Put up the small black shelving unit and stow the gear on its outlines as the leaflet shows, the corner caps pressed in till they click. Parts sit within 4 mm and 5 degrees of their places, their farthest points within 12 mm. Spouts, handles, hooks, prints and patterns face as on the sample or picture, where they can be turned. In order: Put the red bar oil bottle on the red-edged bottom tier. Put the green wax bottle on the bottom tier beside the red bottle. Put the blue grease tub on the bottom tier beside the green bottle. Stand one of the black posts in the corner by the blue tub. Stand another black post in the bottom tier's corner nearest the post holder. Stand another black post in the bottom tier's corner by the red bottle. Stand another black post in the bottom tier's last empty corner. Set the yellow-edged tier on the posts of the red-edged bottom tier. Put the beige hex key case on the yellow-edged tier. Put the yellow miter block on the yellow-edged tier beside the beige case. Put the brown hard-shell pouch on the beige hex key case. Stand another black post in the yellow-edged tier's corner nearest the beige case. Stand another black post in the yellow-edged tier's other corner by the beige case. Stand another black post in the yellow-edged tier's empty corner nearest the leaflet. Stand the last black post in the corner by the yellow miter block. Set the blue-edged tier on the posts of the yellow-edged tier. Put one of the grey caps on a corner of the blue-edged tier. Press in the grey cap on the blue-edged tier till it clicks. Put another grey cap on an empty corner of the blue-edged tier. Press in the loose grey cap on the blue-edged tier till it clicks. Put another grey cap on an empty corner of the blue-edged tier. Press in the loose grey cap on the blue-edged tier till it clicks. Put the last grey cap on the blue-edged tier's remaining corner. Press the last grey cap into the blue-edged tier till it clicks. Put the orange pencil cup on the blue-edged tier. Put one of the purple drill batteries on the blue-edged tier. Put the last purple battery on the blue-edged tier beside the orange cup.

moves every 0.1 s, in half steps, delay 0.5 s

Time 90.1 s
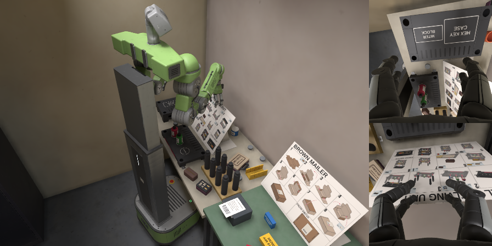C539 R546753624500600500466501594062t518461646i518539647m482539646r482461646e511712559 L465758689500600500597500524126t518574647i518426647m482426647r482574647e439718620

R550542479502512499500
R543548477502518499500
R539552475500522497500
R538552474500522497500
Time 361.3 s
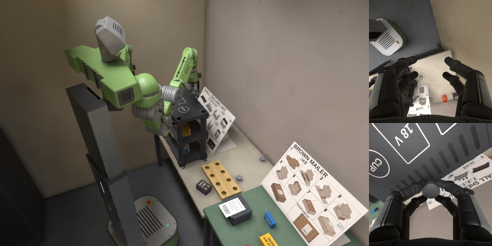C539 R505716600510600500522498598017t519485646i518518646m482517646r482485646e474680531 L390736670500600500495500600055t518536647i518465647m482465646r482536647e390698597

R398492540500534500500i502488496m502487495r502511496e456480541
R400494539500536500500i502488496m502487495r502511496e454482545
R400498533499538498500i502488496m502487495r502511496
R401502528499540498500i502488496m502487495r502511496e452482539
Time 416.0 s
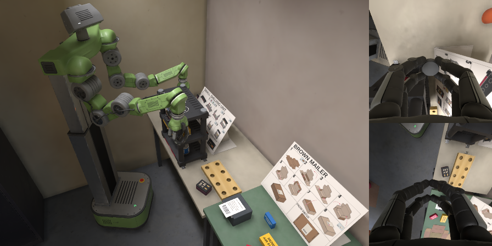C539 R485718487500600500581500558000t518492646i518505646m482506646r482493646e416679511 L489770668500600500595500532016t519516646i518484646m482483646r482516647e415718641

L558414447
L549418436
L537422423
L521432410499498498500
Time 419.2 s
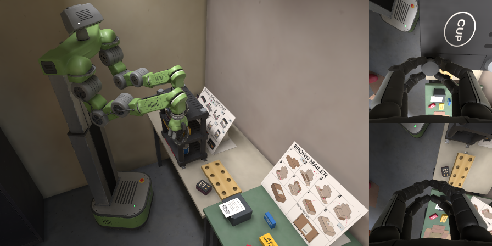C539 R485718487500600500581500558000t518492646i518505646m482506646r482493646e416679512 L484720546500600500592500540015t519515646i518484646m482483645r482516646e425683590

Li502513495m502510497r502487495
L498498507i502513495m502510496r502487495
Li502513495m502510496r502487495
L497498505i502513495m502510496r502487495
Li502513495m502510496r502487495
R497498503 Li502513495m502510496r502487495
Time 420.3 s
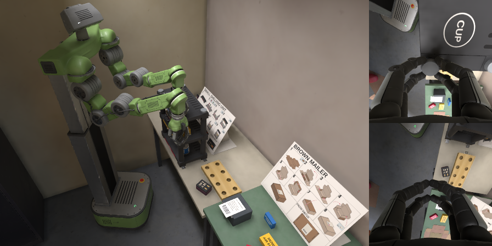C539 R485718487500600500581500558000t518492646i518505646m482506646r482493646e416679511 L484720547500600500592500540015t519515646i518484646m482483645r482516646e425683591

L495514504i502513495m502510496r502487495
L498514504t499494498i502511496m502509497r502489496
Lt500498499i501505499m501504499r501495499
Lt500501500i500499500m500499500r500501500
Lt500501500i500499500m500499500r500501500
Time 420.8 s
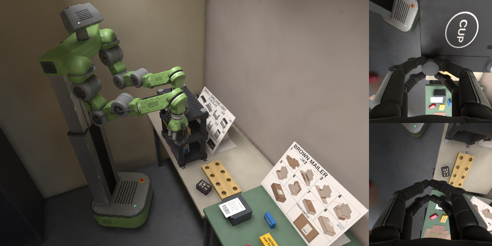C539 R485718487500600500581500558000t518492646i518505646m482506646r482493646e416679511 L483722547500600500592500540015t519515646i518484646m482483646r482516646e424685591

Lt500502500i500498500m500498500r500501500
L497500503t500502500i500498500m500498500r500502500
Lt500505500i500495500m500495500r500505500
Ri500496499 Lt500509500i500491499m500490500r500510499
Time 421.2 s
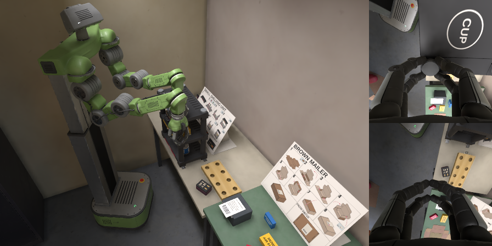C539 R485718487500600500581500558000t518492646i518505646m482506646r482493646e416679511 L483725547500600500592500540016t519516646i518484646m482483646r482516646e424687591

Li500493500m500493501r500508500
Lr500505500
hold
Lt500500501
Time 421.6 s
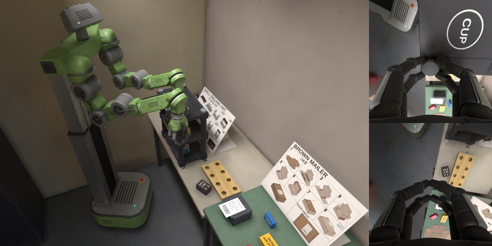C539 R485718487500600500581500558000t518492646i518505646m482506646r482493646e416680511 L483725547500600500592500540021t519518646i518481647m482480646r482519647e424687591

hold
hold
hold
Rr500503498 L497484503
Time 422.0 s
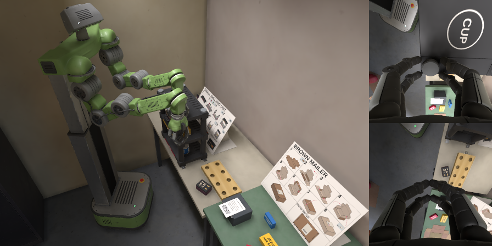C539 R485718487500600500581500558000t518492646i518505646m482506646r482493646e416679511 L483725547500600500592500540038t519527647i518473647m482472647r482527646e424687591

L496470501502500499500t500496500i500503500m500503500r500498500
L496466501t500494500i500505500m500506500r500495500
Rr500503499 L497474503t500494500i500505500
L498486504t500494500i500505500m500506500r500495500
L500492503t500494500i500505500m500506500r500495500
Lt500494500i500505500m500506500r500495500
L497500503t500494500i500505500m500506500r500495500
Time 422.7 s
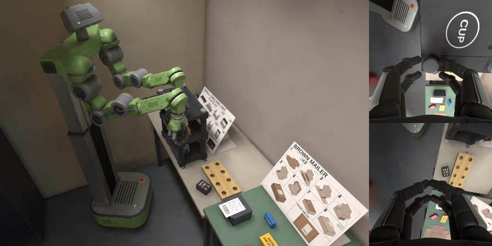C539 R485718487500600500581500558000t518492646i518505646m482506646r482493646e416679511 L483722547500600500592500540034t519525647i518474647m482474647r482526646e424685591

L497502503t500494500i500505500m500506500r500495500
L497504503t500494500i500505500m500506500r500495500
L497506503t500494500i500505500m500506500r500495500
L495508504t500494500i500505500m500506500r500495500
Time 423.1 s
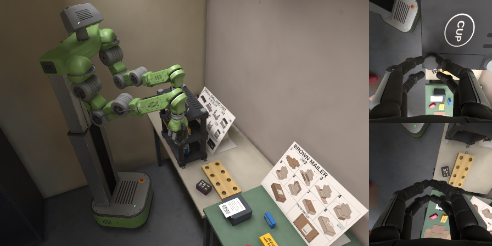C539 R485718487500600500581500558000t518492646i518505646m482506646r482493646e416679511 L483719546500600500592500540020t519517647i518481647m482481647r482520646e424682591

Rr500504499 L497512503i500505500m500506500r500495500
L497518505i500505500m500506500r500495500
L494534508i500506500r500495500
L489552512r500495500e492538509
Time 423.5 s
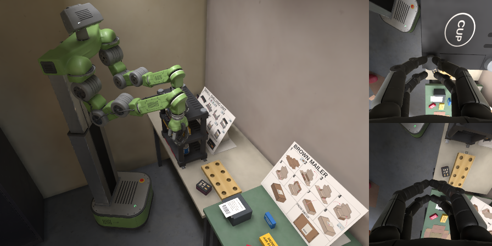C539 R485718487500600500581500558000t518492646i518505646m482506646r482493646e416679511 L483720546500600500592500540007t519509647i518486647m482488647r482514646e424682591

L489556512t500497498i500504498m500504498r500497498e492534506
L492552509t500493497i500508497m500508496r500492496e497526505
L499530506t500489496i500512495m500513494r500487494
L504504502t501489496i500512495m500513494r500487494
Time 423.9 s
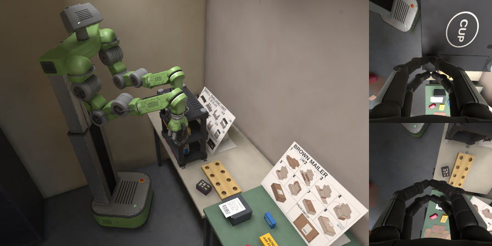C539 R485718487500600500581500558000t518492646i518505646m482506646r482493646e416679511 L483722546501600500592499540000t519505647i518491647m482494647r482509647e424685591

L503488500t501496498i500505497m500505497r500494497
L498476501t501509500i500493500m500492500r500506500
Ri500497498 L494470502t500517500i500485500m500482500r500515500
L493476504t500516501i500485501m500483501r500515501
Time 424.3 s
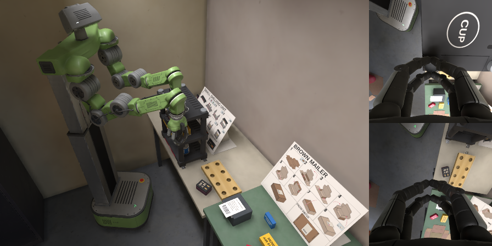C539 R484718486500600500581500558000t518492646i518505646m482506646r482493646e416680511 L482722547503600500592497540000t518506646i518493646m482496646r482508646e423686591

L493486504i500489501
hold
hold
Lm500499500
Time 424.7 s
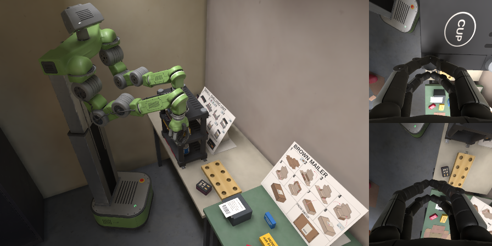C539 R486719487500600500581500558000t518492646i518505646m482506646r482493646e416680511 L483720546500600501592500540002t519509646i518491645m482493646r482510646e424682591

hold
hold
hold
hold
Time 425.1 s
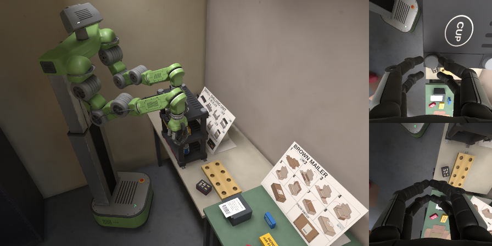C539 R485718487500600500581500558000t518492646i518505646m482506646r482493646e416679511 L482717547500600500592499540029t519522647i518478647m482478647r482523647e424680591

hold
L497498503
hold
hold
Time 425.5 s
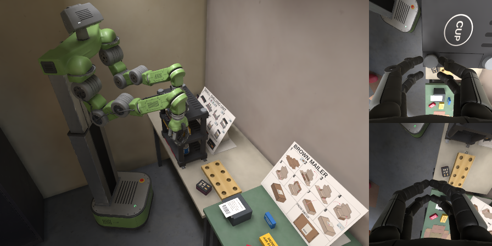C539 R485718486500600500581500558000t518492646i518505646m482506646r482493646e416679511 L483717546500600500592500540029t519523647i518477647m482477647r482523647e424680591

hold
L498482507500498500500
L501468517500496500500t500502500i500498500m500498500r500502500
Ri500496499 L512476552499490498500t500508500i500492500m500492500r500508500
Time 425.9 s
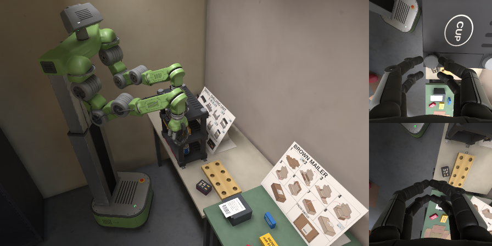C539 R485718487500600500581500558000t518492646i518505646m482506646r482493646e416679511 L483717546500600500592500540029t519523647i518477647m482477647r482523647e424680591

L522500586500482500500t500513500i500487500m500487500r500513500
L525512606498478501500t500513500i500487500m500487500r500513500
L525514612500478500500
L524514610500478500500
L520512603501478502500
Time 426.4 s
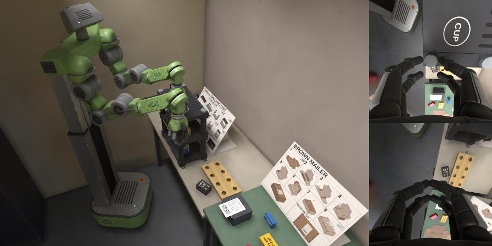C539 R485718486500600500581500558000t518492646i518505646m482506646r482493646e416679511 L483714547500600500591500541030t519523647i518477647m482477647r482523647e424677591

L516508583501482502500
L511506561502488499500
L505502535502494499500
hold
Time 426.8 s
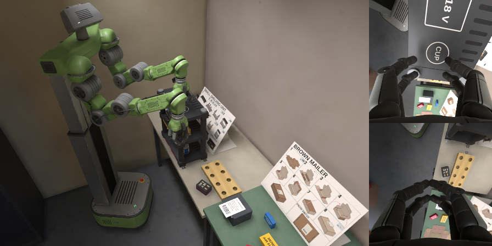C539 R485718487500600500581500558000t518492646i518505646m482506646r482493646e416679511 L488715567500600499585500553058t519537647i518464647m482464647r482537647e424679601

hold
hold
hold
hold
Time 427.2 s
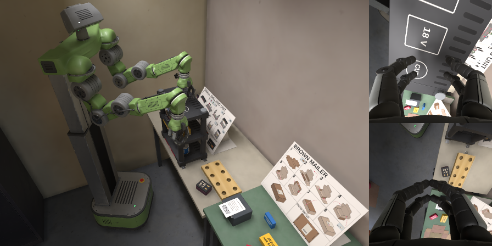C539 R485718487500600500581500558000t518492646i518505646m482506646r482493646e416679511 L493717584500600499577500564060t519538647i518462647m482462647r482538647e424681609

L498500501
Rr500503498
hold
L498498501
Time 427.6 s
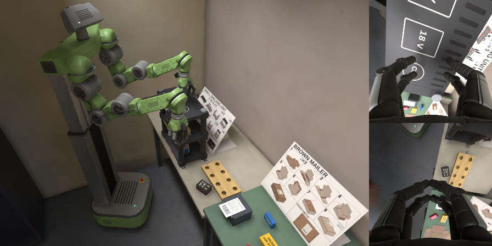C539 R485718487500600500581500558000t518492646i518505646m482506646r482493646e416679511 L493717585500600500577500564060t519538647i518462647m482462647r482538647e424681610

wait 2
B502502500
B509507500
B519515500
B529523500
Ri500497498 B537530500
B544536499
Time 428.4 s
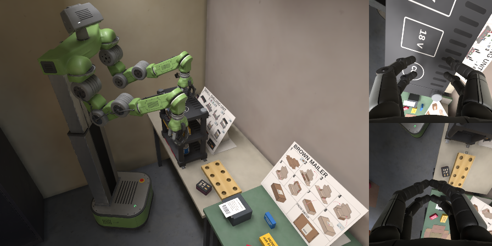C539 R485718487500600500581500558000t518492646i518505646m482506646r482493645e416679511 L493718585500600500577500564060t519538647i518462647m482462647r482538647e424681610

B548540499
B550541499
B550540500
B547538500
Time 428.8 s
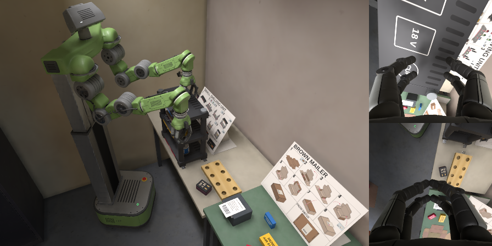C539 R491718490500600501581499558000t518492646i518505646m482506646r482493645e423679516 L499717589501600501577499564060t519538647i518462647m482462647r482538647e432682614

B542535500
B536529499
B528522499
B519515500
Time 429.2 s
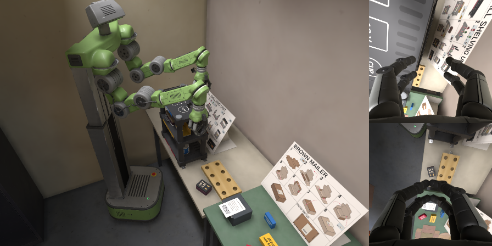C539 R510719504500600500581500558000t518492646i518505646m482506646r482493645e443679530 L518718602500600500577500564060t519538647i518462647m482462647r482538647e452682628

hold
hold
hold
hold
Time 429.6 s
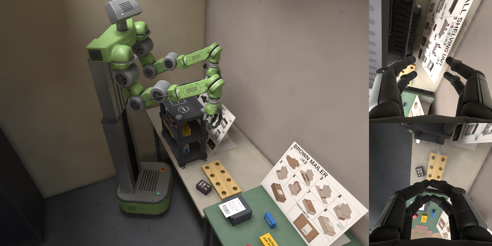C539 R532718518500600500581500558000t518492646i518505646m482506646r482493645e461679543 L540718617500600500577500564060t519538647i518462647m482462647r482538647e471681641

hold
hold
Ri500496499
Rr500504499
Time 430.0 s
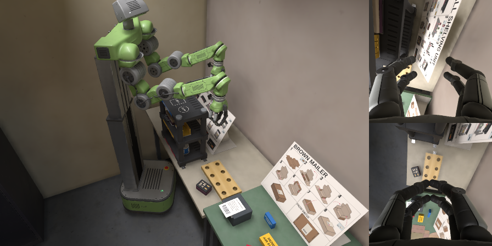C539 R537718522499600500581501558000t518492646i518505646m482506646r482493645e466679546 L545718620500600500577500564060t519538647i518462647m482462647r482538647e475681645

hold
hold
hold
L498506523500496500500
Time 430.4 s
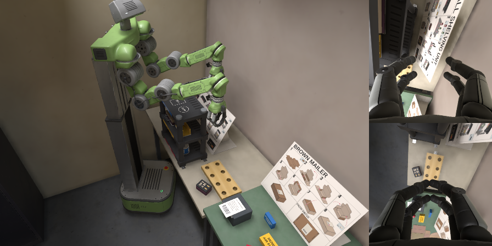C539 R536718521500600500581500558000t518492646i518505646m482506646r482493645e467679546 L544717619500600500577500564060t519538647i518462647m482462647r482538647e476681644

L503518547500492500500
L503532576500486500500
L502542594500482500500
L500548604500478500500
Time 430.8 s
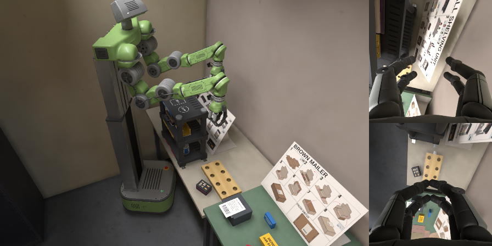C539 R536718521500600500581500558000t518492646i518505646m482506646r482493646e467679546 L545718620500600500577500564060t519538647i518462647m482462647r482538647e476681644

L499548605500478500500
L500550604500478500500
L502550602502480499500
L500552604502478499500
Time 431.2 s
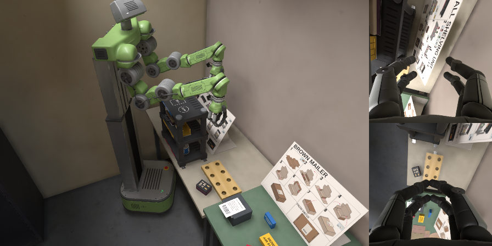C539 R536719521500600500581500558000t518492646i518505646m482506646r482493646e467679546 L545721627500600500573500568060t519538647i518462647m482462647r482538647e475685648

L499552602500478500500
L499552602500478500500
L497554603502478499500
L496556602502478499500
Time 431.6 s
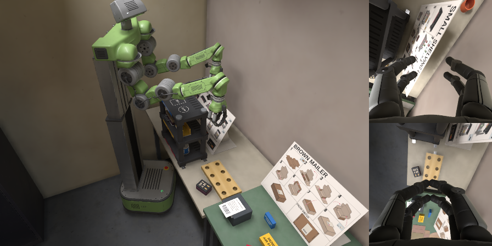C539 R536718521500600500581500558000t518492646i518505646m482506646r482493646e467679546 L546731649500600499562500579060t519538647i518462647m482462647r482538647e473693657

L495556600502478499500
L492558597500478500500e502524537
L488562595502478499500
L482568588502478499500
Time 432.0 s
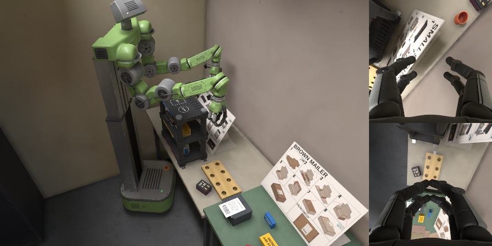C539 R536718521500600500581500558000t518492646i518505646m482506646r482493646e467679546 L547742669500600499549501587060t519538647i518462647m482462647r482538647e473702665

L478574583502478499500
L474580576502480499500
L471586568502482499500
L470592558502486499500
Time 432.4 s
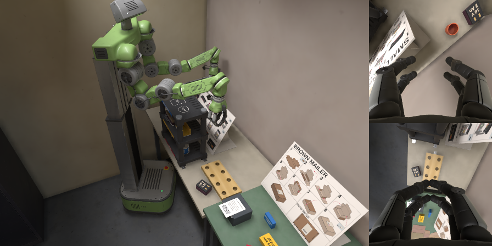C539 R536718521500600500581500558000t518492646i518505646m482506646r482493646e467679546 L546754690500600499535501594060t519538647i518462647m482462647r482538647e473708673

L471598550500490500500
L472600541502494499500
L474596534502496499500
L483582520
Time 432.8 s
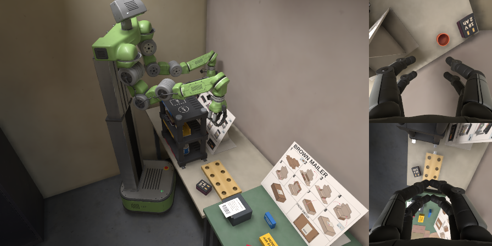C539 R536718521500600500581500558000t518492646i518505646m482506646r482493646e467679546 L543770708500600499520501598060t519538647i518462647m482462647r482538647e471715679

L491560508
L496538501502500499500
L497522500
Rr500503499 L499508498
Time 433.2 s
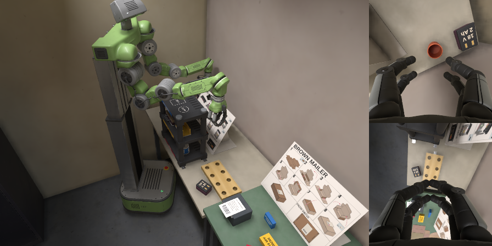C539 R536718521500600500581500558000t518492646i518505646m482506646r482493646e467679546 L537790719500600499512501599060t519538647i518462647m482462647r482538647e469722683

hold
hold
Ri500497498
hold
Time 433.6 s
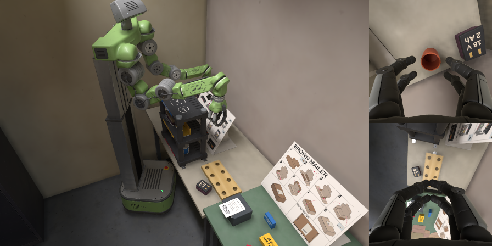C539 R536718522500600500581500558000t518492646i518505646m482506646r482493646e467679546 L535803722500600499511501599060t519538647i518462647m482462647r482538647e469725685

hold
L499498498
hold
hold
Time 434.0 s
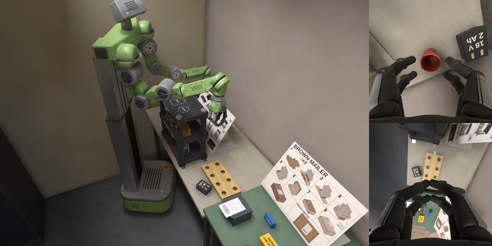C539 R536718521500600500581500558000t518492646i518505646m482506646r482493646e467679546 L535805722500600500511500599060t519538647i518462647m482462647r482538647e469726685

hold
L502514499
L504530499
L504540499
L503542497t500497500i500503500m500503500r500497500
L500540497t500495500i500505500m500505500r500495500
L499534498t500495500i500505500m500505500r500495500
L497520500t500494500i500505500m500505500r500495500
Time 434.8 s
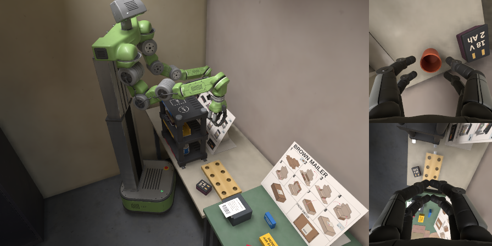C539 R536718521500600500581500558000t518492646i518505646m482506646r482493646e467679546 L535807722500600500511500599060t519538647i518462647m482462647r482538647e469726685

Lt500494500i500505500m500505500r500495500
Lt500494500i500505500m500505500r500495500
Lt500494500i500505500m500505500r500495500
Lt500499500i500505500m500501500r500495500
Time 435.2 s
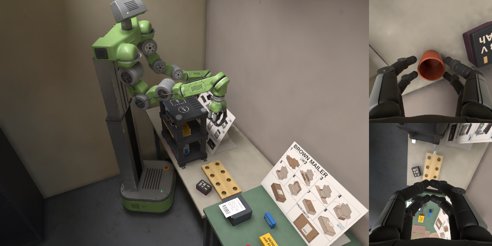C539 R536718521500600500581500558000t518492646i518505646m482506646r482493646e467679546 L536816722500600500511500599053t519535647i518465647m482465647r482535647e473726686

Lt500497499i500503499m500503499r500497499
Lt500493498i500508498m500510498r500492498
Ri500496499 L497496500t500489497i500514496m500515496r500487496
L497484500t500488497i500516496m500517496r500485496
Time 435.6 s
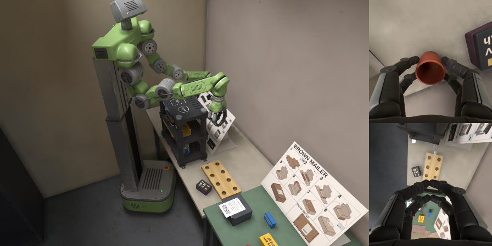C539 R536718521500600500581500558000t518492646i518505646m482506646r482493646e467679546 L536818722500600500511500599042t519528647i518470647m482470647r482530647e473726687

L500470500
L500460500
Rr500504498 L497462497
L497476500
L499490498
